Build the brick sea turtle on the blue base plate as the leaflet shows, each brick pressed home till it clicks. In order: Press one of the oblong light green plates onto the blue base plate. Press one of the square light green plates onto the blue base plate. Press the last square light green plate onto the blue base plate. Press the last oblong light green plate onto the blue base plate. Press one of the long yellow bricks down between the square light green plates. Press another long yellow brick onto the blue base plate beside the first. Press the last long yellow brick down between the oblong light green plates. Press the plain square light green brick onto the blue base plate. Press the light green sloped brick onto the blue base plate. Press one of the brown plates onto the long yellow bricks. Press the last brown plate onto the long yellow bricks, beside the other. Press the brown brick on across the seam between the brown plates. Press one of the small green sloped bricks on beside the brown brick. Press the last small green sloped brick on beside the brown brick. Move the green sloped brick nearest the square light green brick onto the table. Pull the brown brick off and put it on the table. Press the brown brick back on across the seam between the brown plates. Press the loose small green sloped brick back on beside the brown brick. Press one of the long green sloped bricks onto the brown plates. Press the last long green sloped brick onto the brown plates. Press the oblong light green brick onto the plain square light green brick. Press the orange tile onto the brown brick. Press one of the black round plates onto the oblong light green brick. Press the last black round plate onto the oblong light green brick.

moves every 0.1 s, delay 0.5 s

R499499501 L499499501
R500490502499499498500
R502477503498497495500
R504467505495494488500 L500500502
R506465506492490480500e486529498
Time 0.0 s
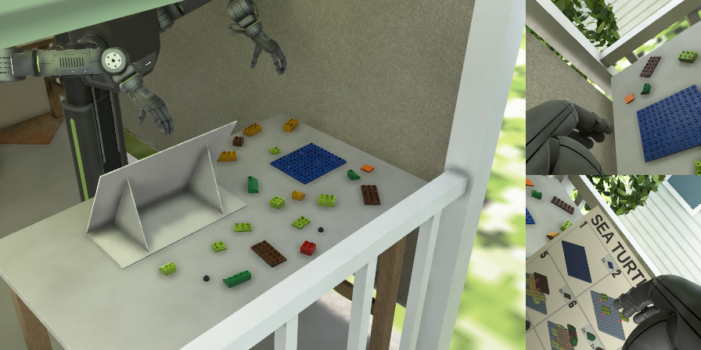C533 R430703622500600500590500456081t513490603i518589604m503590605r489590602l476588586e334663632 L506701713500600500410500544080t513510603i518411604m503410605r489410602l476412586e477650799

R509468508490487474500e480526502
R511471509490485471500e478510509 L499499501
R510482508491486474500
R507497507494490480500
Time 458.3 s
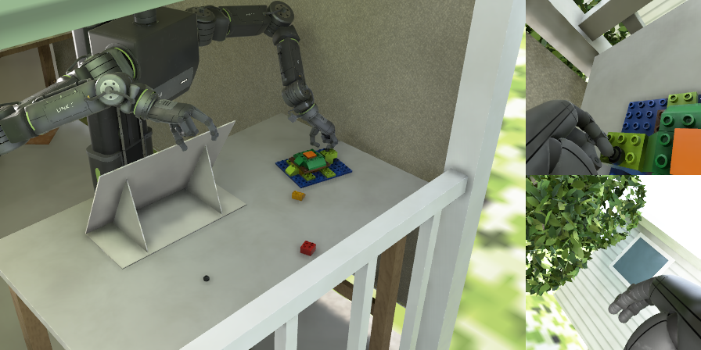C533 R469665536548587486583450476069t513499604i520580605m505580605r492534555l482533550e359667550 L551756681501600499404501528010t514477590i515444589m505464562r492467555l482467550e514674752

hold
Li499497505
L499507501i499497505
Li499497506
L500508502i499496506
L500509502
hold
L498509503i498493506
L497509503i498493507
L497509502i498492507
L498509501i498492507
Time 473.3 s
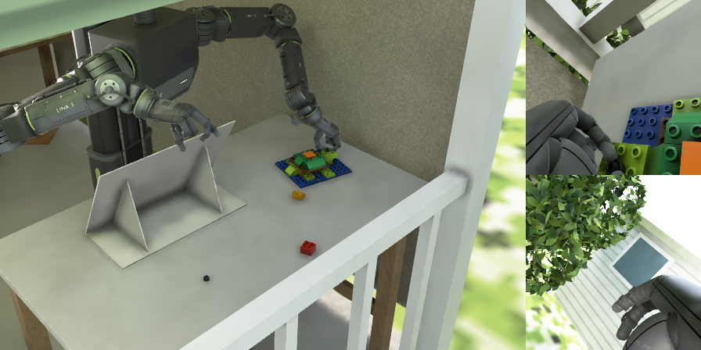C533 R469665536548587486583450476060t512492604i515587605m504543583r492534555l482533550e359667549 L555758679504600499404504528005t515474589i515450591m505462553r491464547l482465543e516675749

R500526502500498501500t500509500i500489498 L500500501t499500500i500501500
R500546503501494504500t500511495i500489495 L500499501t500501500i500499500
R500561504501489507500t500513488i500488488 Lt500502500i500498500
R500570504502484510500t500511488i500489489 L499498501t500503500i500497500
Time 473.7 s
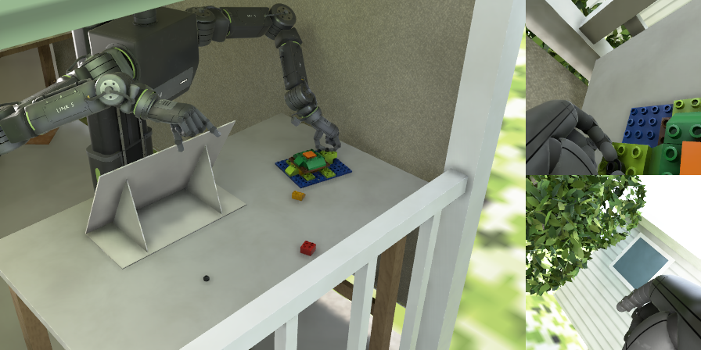C533 R469665535548587486583450476060t512490603i513589604m505536564r492534555l482533550e359667549 L555758679504600499404504528005t515474589i515450591m505462553r491464547l482465543e516675749

R500573503502480512500t500511491i500490492 L499497501t500503500i500497500
R500573503501478513500t501511496i501490497 L499487500i500496500m500501502r500500501l500500501
R500571503500477514500t501509498i501495499 L500471500i499497500m500501505r500501504l501502502e497485508
R500570504499477514500t501505499i501495500 L500451501t500500501r500501503l500502505
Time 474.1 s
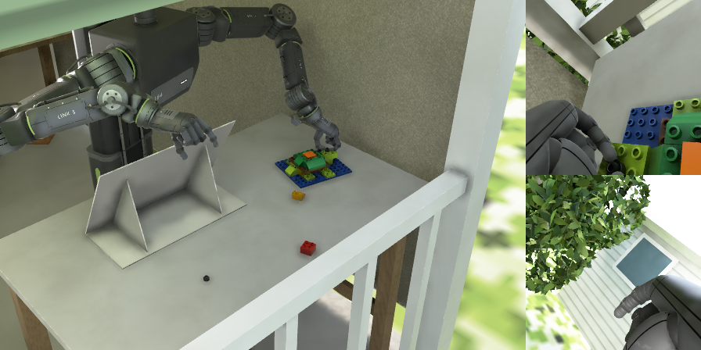C533 R469673536547587488585452479046t513499603i513578603m505537563r492534555l482533550e358668551 L555758679504600499404504528005t514474590i515450591m505462553r491464547l482465543e516675750

R500569504498476514500i500496500 L500434502m500500505r500501505l500501503
R500569504496476514500 L500424502m500500505r500500503l500500502
R501570504495476514500t500501500i500498500 L500419502r500499503l500500501
R501572505495478512500 L500419503499503498500r500500502l500500501
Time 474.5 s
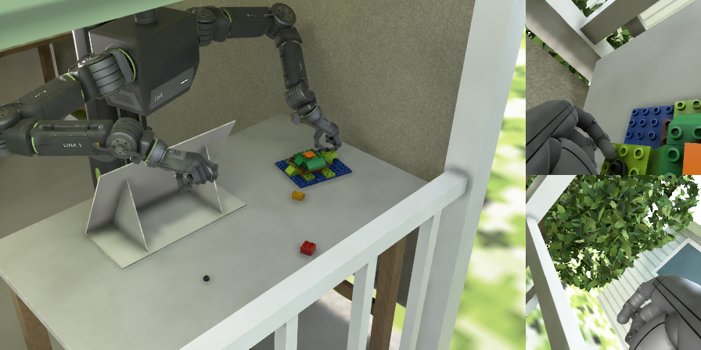C533 R469702537534594500594466501023t513515591i514563591m505537563r492534555l482533550e361667548 L555755679503600499404504528011t514478589i515445591m505462554r491464548l482465543e515673751

R501574505494480511500t500503499i501495498m500500499r500500499 L500420503498507494500l500500501
R501568505495483509500t500501500i500499500m501500500r499500500 L499422504496512490500m500500501l501500501
R500556505496488506500t500503499i500497499 L498425505494517486500r500501501l501500501
R499538503497493503500t500500501i499502501m500500501r500500501 L498428505492520483500l501500501
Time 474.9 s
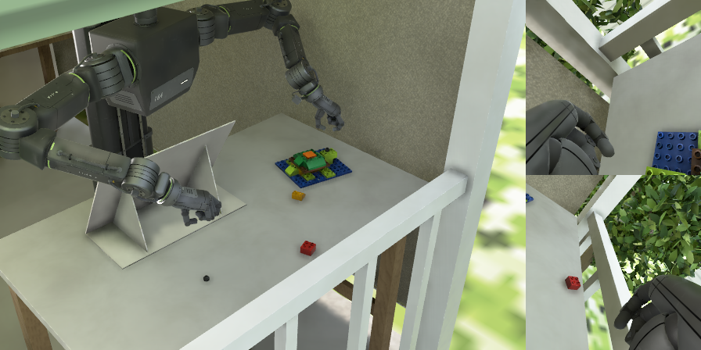C533 R469727539516599505594483530017t514518590i514559591m505537562r492534555l482533550e375664542 L555732679504600499404504528011t514477590i514444591m505463561r492465553l482467547e510666758

R499519502i500502501 L498430505490522482500l500500501
L499430505489522482500l500500501
L500429506488521483500
L500439505489518486500
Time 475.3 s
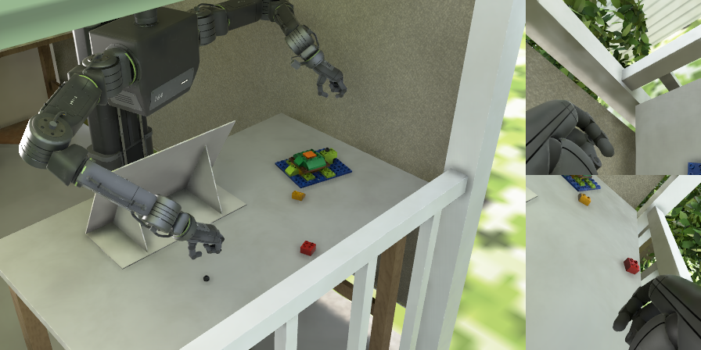C533 R470753540502600502585497552013t514520590i514556591m505537562r492534555l482533550e391670538 L556704680512599495408513536011t514477590i514444591m505463562r492466554l482467548e503663764

L500459504491513490500
L500479503494508494500
hold
hold
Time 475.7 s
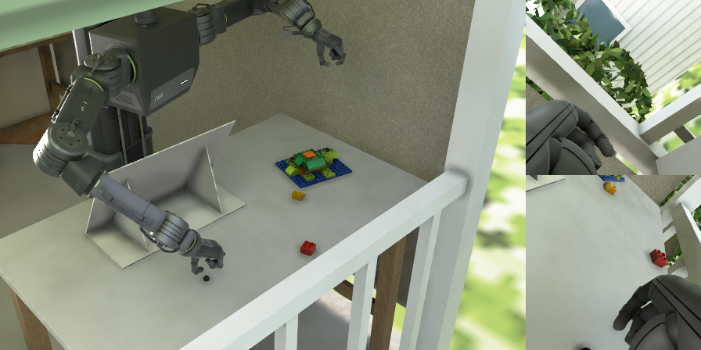C533 R469760541500600500583500556014t514521591i514558592m505537563r492534556l482533550e394672538 L556682681527594481422533554011t514478590i514444591m505463562r492466555l482467549e496663770

hold
hold
hold
hold
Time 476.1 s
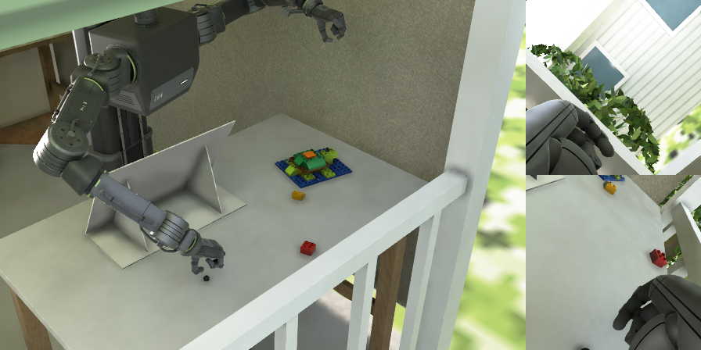C533 R470760541500600500583500555014t514521591i514558592m505537563r492534556l482533550e394672538 L557666682535587465439549562011t514478590i514444591m505463562r492466555l482467550e491663773

R499500501
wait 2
R497502501
R496505501
R495514500500500501500
R497522500e509509501
R498522500e511510501 Le502503499
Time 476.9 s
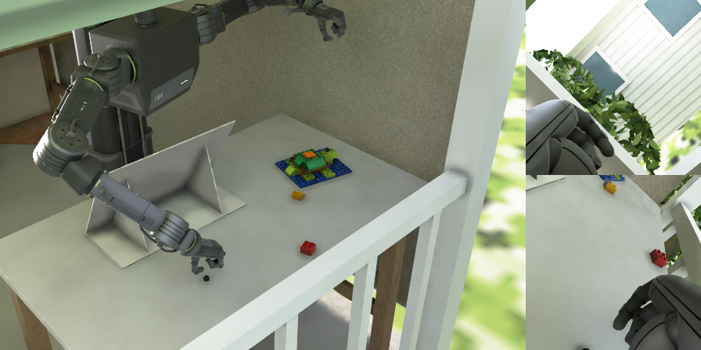C533 R469760541500600500583500555014t514521591i514558592m505537563r492534556l482533550e394672538 L557665682535587464439550562011t514478590i514444591m505463562r492466555l482467550e490663773

R499517500e508507501
hold
R499503501
hold
